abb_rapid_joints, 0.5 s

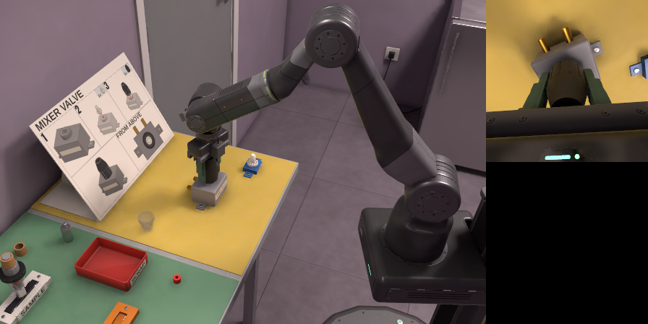R joints 11 45 77 0 58 -153, 585 -173 79, 0 0 -100, -61 -79 0, 46. Torso joints 481. Camera 495 892 965, 0 -78 -62, -100 -2 2
MoveAbsJ [11.4,45.0,77.2,-0.2,57.6,-153.3], vmax, fine, tool0;
g_MoveTo 46.2;
Set_torso [481.3];

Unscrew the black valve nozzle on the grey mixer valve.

MoveAbsJ [11.3,44.9,77.4,0.1,57.6,-144.9], vmax, fine, tool0;
g_MoveTo 58.2;
